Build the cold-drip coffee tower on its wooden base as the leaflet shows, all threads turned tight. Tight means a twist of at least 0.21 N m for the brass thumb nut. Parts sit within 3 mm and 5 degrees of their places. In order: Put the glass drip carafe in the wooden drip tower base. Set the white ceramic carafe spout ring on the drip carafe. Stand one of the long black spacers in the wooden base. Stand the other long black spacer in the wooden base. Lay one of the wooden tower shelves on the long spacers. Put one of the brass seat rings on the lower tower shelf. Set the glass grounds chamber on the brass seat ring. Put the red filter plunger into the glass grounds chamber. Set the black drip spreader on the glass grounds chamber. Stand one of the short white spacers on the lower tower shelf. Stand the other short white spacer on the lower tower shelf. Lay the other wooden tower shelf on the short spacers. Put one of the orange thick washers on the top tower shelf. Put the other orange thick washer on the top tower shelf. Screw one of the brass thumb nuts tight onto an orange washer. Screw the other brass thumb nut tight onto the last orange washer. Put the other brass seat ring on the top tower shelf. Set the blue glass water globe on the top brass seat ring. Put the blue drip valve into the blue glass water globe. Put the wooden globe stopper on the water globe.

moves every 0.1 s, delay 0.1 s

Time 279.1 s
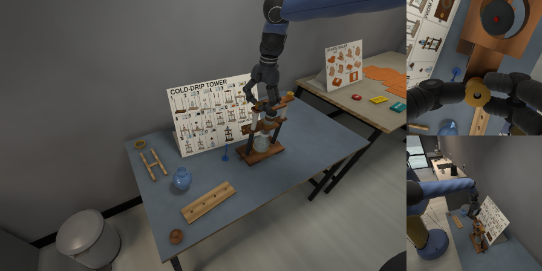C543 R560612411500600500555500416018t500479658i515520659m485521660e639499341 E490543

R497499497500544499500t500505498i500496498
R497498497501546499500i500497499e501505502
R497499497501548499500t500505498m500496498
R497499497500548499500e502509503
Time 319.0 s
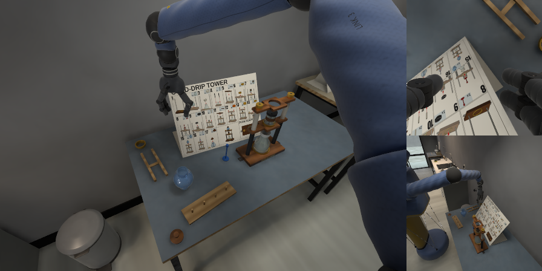C543 R465630423501600499405501533066t500452676i515541678m485541678e555509373 E490543

R444528507501499501500t500501500i500505500m500504500e443529504
R445529508i500504500e443530501
R447531507e442534499
R449535507e443538496
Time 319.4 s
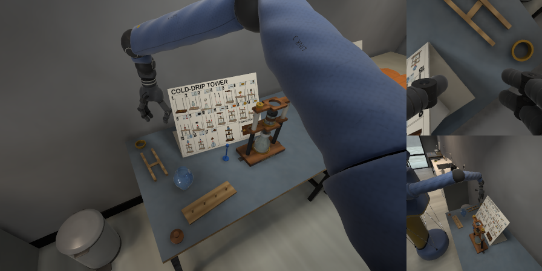C543 R441644427501600499405501532067t500454676i515545678m485544678e530521373 E490543

R451539507502499500500t500499500e442541492
R454542506e444544489
R459545505502499501500e447547487
R469546505502499501500e459553489
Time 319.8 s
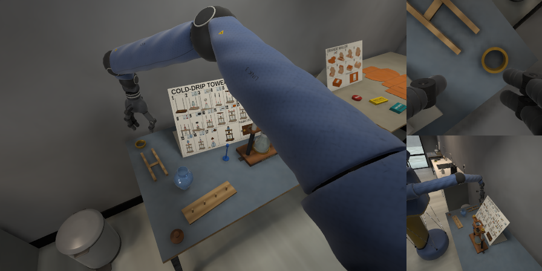C543 R421662429501600499405501531069t500454676i515545678m485545678e505539368 E490543

R479545504e469555489
R490537502501499500500e477542491
R498524500e487526493
R501508501
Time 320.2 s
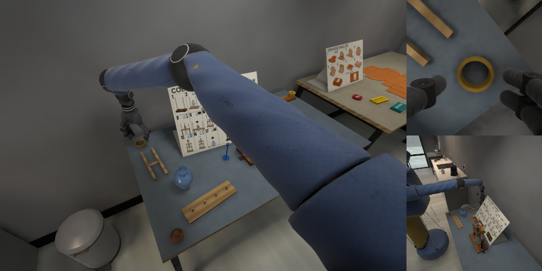C543 R415677430501600499404501529069t500454676i515545678m485545678e496554365 E490543

hold
R501502498
hold
hold
hold
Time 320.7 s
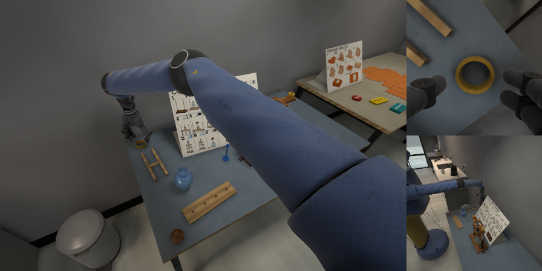C543 R415679431500600500404500529069t500454676i515545678m485545678e496556365 E490543

R502499499
hold
hold
hold
R501507498
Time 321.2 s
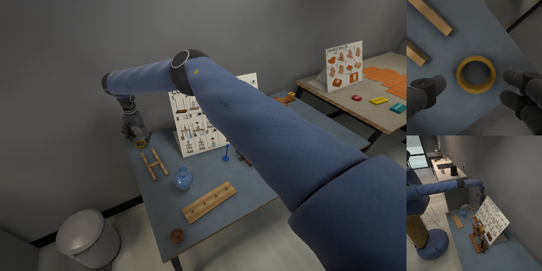C543 R415680431500600500404500529069t500454676i515545678m485545678e496556365 E490543

R501515497
R500517497
R500513498e496521496
R500507497e497518497
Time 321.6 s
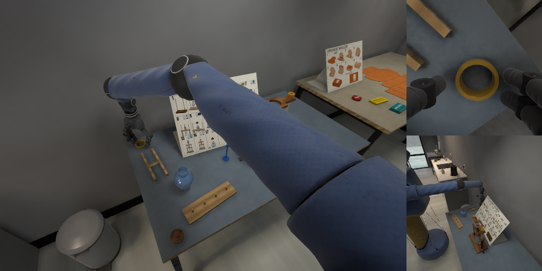C543 R415685430501600500404500529069t500454676i515545678m485545678e496562365 E490543

R501502498e497510497
Re495504496
hold
hold
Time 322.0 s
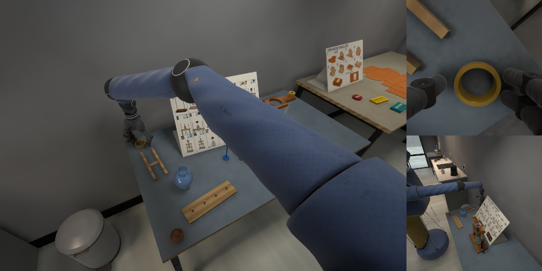C543 R415686430500600500404500529069t500454676i515545678m485545678e496562365 E490543

hold
hold
Rt500505500i500495500m500495500
hold
Ri500495500
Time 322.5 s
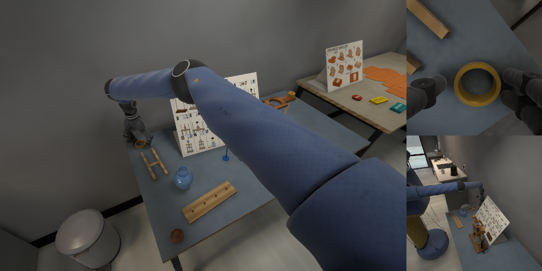C543 R415686430500600500404500529065t500455676i515543678m485543678e496562365 E490543

Rt500505500i500495500m500495500
Rt500505500i500495500m500495500
Ri500495500
Rt500505500i500495500m500495500
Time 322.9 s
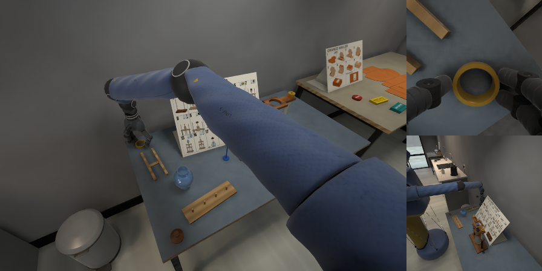C543 R415686430500600500404500529052t500462676i515537678m485537678e496562365 E490543

Rt500500501i500499500m500500501
Rt500504500i500497500m500498500
Rt500508498i500495499m500495499
Rt500510497i500493498m500493498
hold
R500492499t500510498i500491498m500491498
R500481499
R502467499m500492499
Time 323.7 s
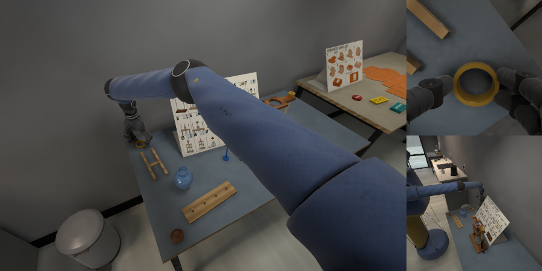C543 R415685430500600500404500529050t500463676i515536678m485536678e497560365 E490543

R505453498
R510443498
R517440498e525459509
R525440498e531459509
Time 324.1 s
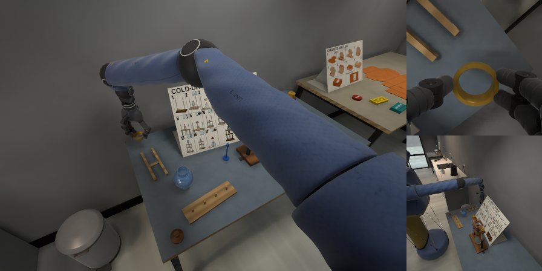C543 R418664430500600501404500529050t500463676i515536678m485536678e507543369 E490543

R531442498499500500500e535460508
R537447497e539462507
R542451497e540456503
R547456497e544459501
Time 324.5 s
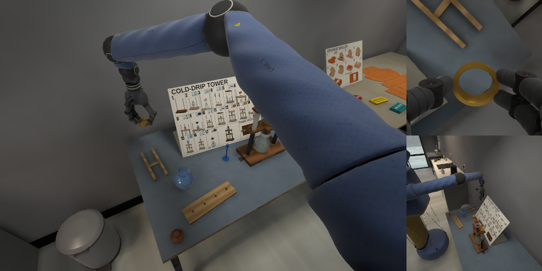C543 R432641429500600501404499529050t500463676i515536678m485536678e526524373 E490543

R551460496e548468501
R555465497e551475501
R557468497e552480500
R558473496e552483498
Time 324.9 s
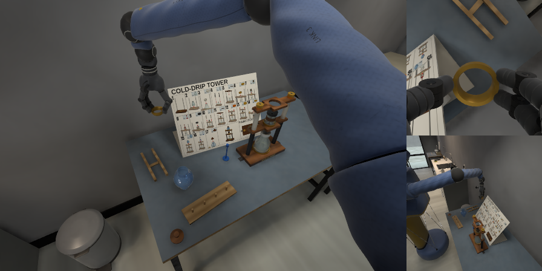C543 R455625428499600501404499529050t500463676i515536678m485536678e550510373 E490543

R559476496e551476492
R561478496e547471488
R561480496e548477487
R562483496e550486488
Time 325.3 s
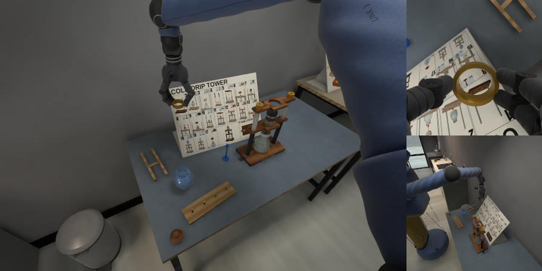C543 R481615427500600501404499529050t500463676i515536678m485536678e574499368 E490543

R562485496e551492488
R562486496e550494486
R562486496e549494484
R562486495e547495483
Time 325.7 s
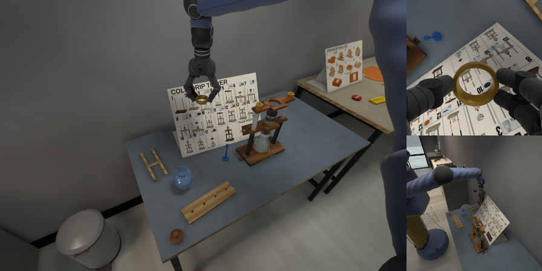C543 R508609426499600501404499529050t500463676i515536678m485536678e597494361 E490543

R562486495e546496481
R562487495e544498480
R562486496e543499479
R562486496e541500478
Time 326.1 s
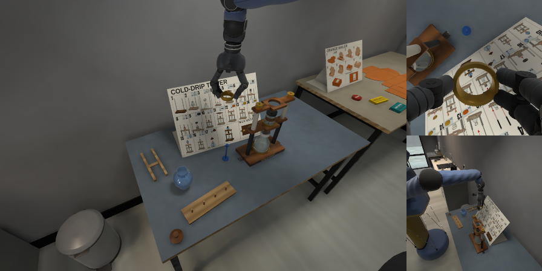C543 R536604424499600501404499529050t500463676i515536678m485536678e618492351 E490543

R562487496e539501477
R561489496e537502477
R560491495e535504478
R553498496e530507481
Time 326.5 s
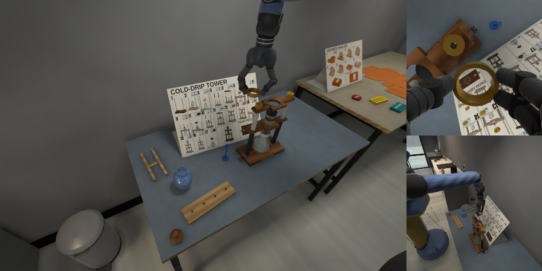C543 R563600423499600500404499529050t500463676i515536678m485536678e636493340 E490543

R542505497e522509487
R528511497e514511494
R514513498e508510499
R505511499e503508502
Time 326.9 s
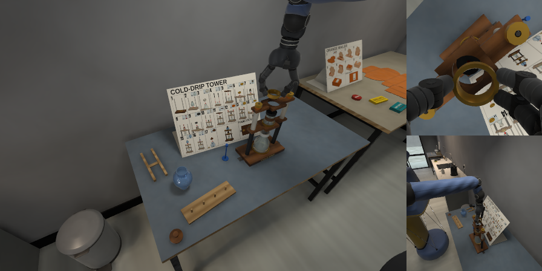C543 R580603422499600500404499529050t500463676i515536678m485536678e643497336 E490543

R501504499
hold
hold
hold
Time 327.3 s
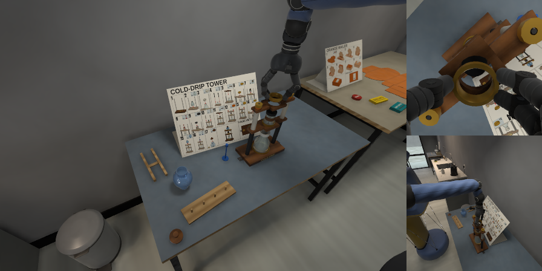C543 R581605422500600500404500529050t500463676i515536678m485536678e644497336 E490543

hold
R497498498
hold
hold
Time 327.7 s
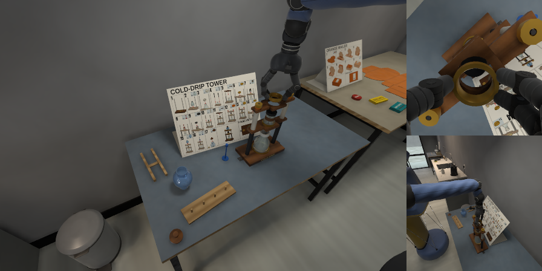C543 R580605422500600500404500529050t500463676i515536678m485536678e644497336 E490543

hold
R499499498
R499501497501500500500
R499502496
R499502496501500500500
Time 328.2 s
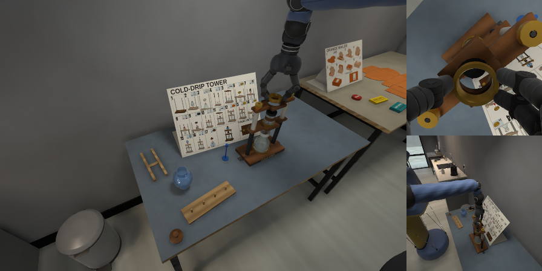C543 R580606421500600501404500529050t500463676i515536678m485536678e645498336 E490543

R499503497
R499504498
R499502498
hold
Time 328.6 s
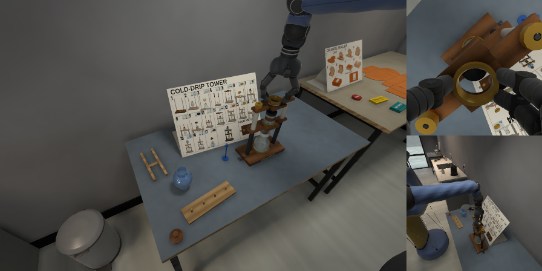C543 R580609421500600501404500529050t500463676i515536678m485536678e645499336 E490543

hold
R499498499
hold
Rt500505499i500496500m500496499
Rt500499500i500499500m500499500
Rt500498500i500501500m500502500
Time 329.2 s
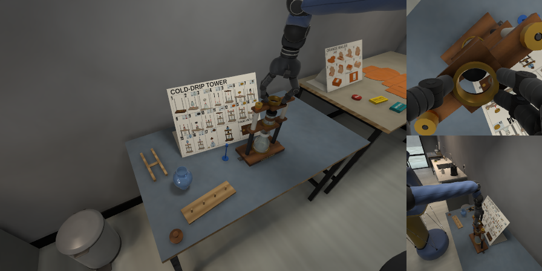C543 R580609421500600501404500529051t500462677i515536678m485536678e645499336 E490543

Rt500497500i500503500m500503500
Rt500497500i500504500m500504500
Rt500493500i500507500m500507500
Ri500506500
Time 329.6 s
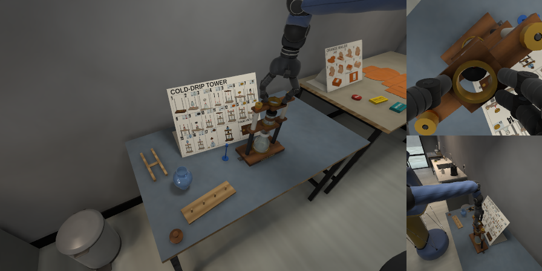C543 R580608421500600502404500529059t500458677i515540678m485540678e645499336 E490543

hold
hold
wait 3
R499496498
R499493498
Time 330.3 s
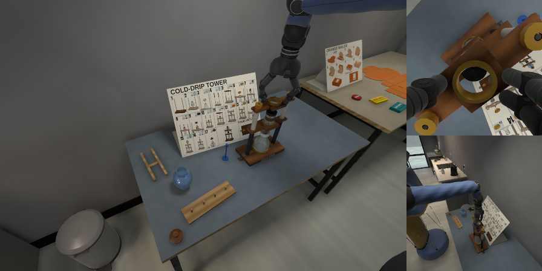C543 R580608421500600501404500529067t500454677i515544678m485544678e645499336 E490543

R498490499
R498489499
R499492499
hold
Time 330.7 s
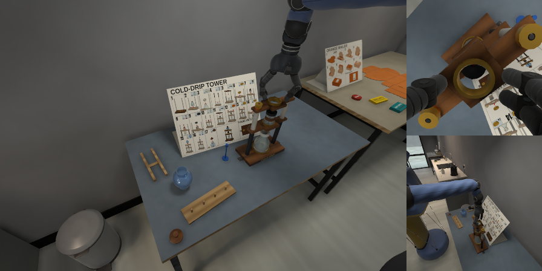C543 R580605421500600502404499529067t500454677i515544678m485544678e645498335 E490543

R500498499
hold
hold
R497488497t500501500i500499500m500499500
R494479496t500504500i500497500m500497500e496490498
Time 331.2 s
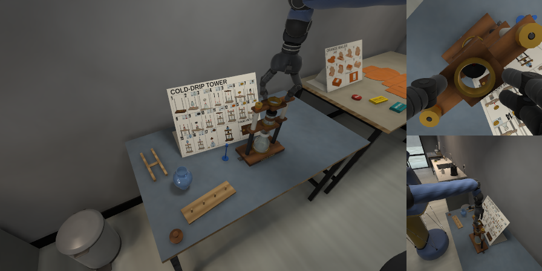C543 R580604421500600501404500529067t500454677i515544678m485544678e645497335 E490543

R486477492t500503500
R477480487
R466489481t500506499i500495499m500495499
R457499476t500502500i500498500m500498500e487496508
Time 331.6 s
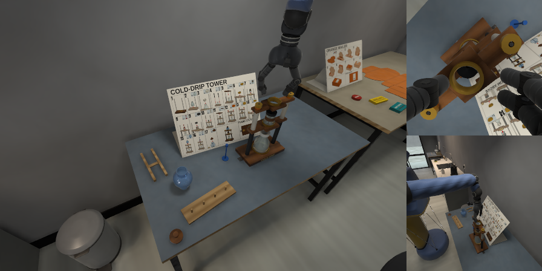C543 R573596417500600502404499529062t500457677i515541678m485541678e642492335 E490543

R450509472t500506499i500496499m500496499e484498512
R447515470t500499500i500501500m500501500e483502516
R447520469e481506519
R448523469499500501500t500497501e479508520
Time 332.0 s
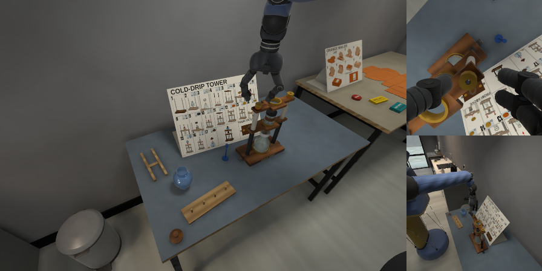C543 R552601405501600502404500529055t500461676i515539677m485539677e634491341 E490543

R449525470e476509522
R449527471e473510523
R449528471e471511524
R450529471e468513525
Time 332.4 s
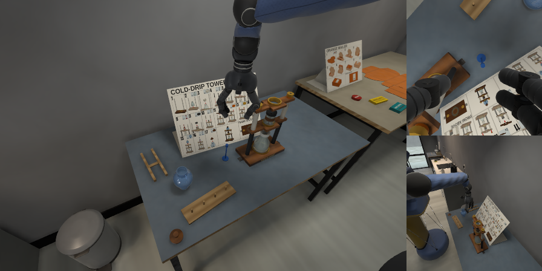C543 R530613393501600501404501529059t500458677i515540678m485540678e621494351 E490543

R450529472e465514525
R451531471e463517525
R451531472e460519525
R452532472e458520524
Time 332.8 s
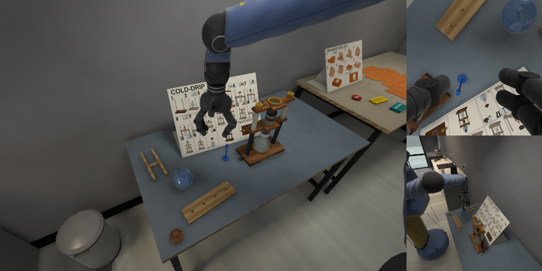C543 R509626381501600501404501529059t500458677i515540678m485540678e603499362 E490543

R453533473e456522523
R455535474e455524521
R459536477
R467535480
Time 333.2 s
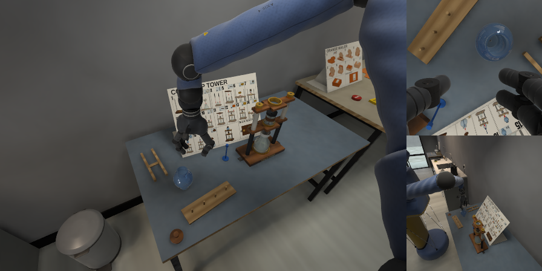C543 R489642369501600501404500529059t500458677i515540678m485540678e582508371 E490543

R479528487
R489520493
R496510496
hold
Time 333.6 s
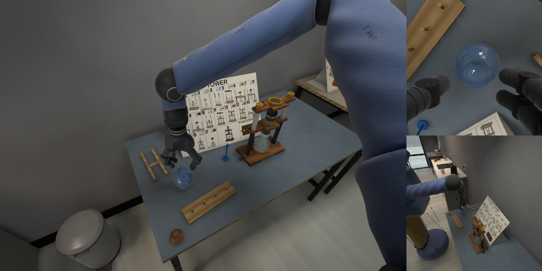C543 R481653365500600501404500529059t500458677i515540678m485540678e575516374 E490543

R499498499499500500500
Re500499500
R499499499500500500500
hold
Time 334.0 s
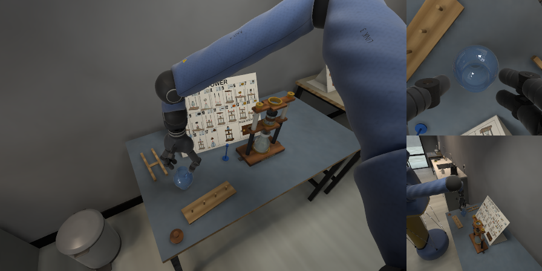C543 R481654365500600500404500529059t500458677i515540678m485540678e574515374 E490543

R500501499
R500508499
R500517499
R500520499
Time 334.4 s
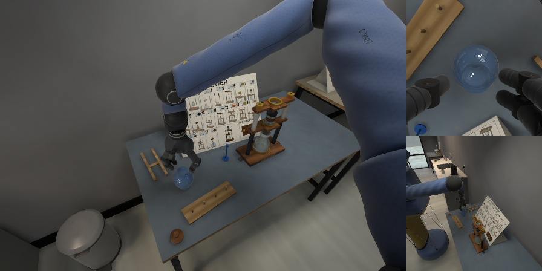C543 R481657365500600500404500529059t500458677i515540678m485540678e574519375 E490543

R500517500
R499509499
hold
hold
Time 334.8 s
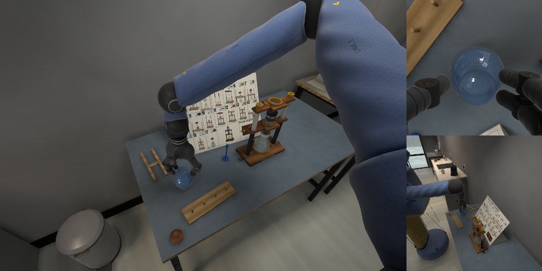C543 R481663365500600500404500529059t500458677i515540678m485540678e573523376 E490543

hold
Rt500505500i500497501m500496501
Ri500496501
Rt500505500i500495500m500495500
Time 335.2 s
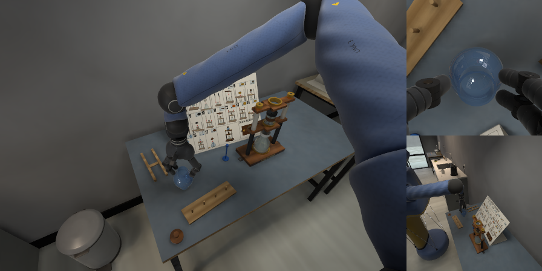C543 R481663365500600500404500529053t500462677i515538678m485538678e573523376 E490543

Rt500506500i500495500m500495500
Rt500506500i500494500m500494500
Rt500506500i500495500m500495500
Rt500506500i500495500m500495500
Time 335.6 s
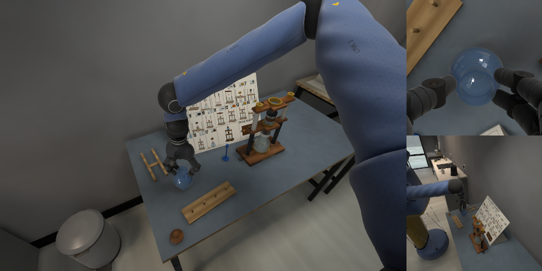C543 R481663365500600500404500529041t500468677i515532678m485532679e573522376 E490543

Rt500501500i500499500m500499500
Rt500506498i500496499m500495499
Rt500511496i500492497m500491497
R500497499t500515495i500489497m500488497
R500488499m500488497e502491497
R499476499i500489498m500488497e504483495
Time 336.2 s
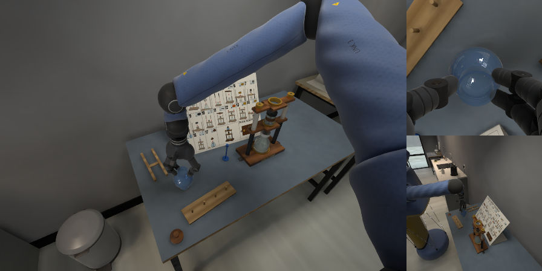C543 R482662365500600500404500529038t500470676i515531678m485531678e574521376 E490543

R500462499e509475492
R502449501e515469489
R506442503e518464485
R510440505e523463483
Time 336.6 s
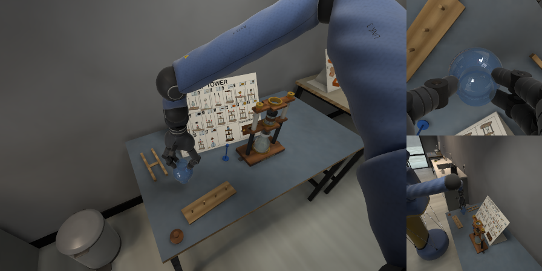C543 R483644365500600500404500529038t500470676i515530678m485531678e579507371 E490543

R514440508e527465481
R518441510e530468479
R522443513e532471478
R527446515e534474477
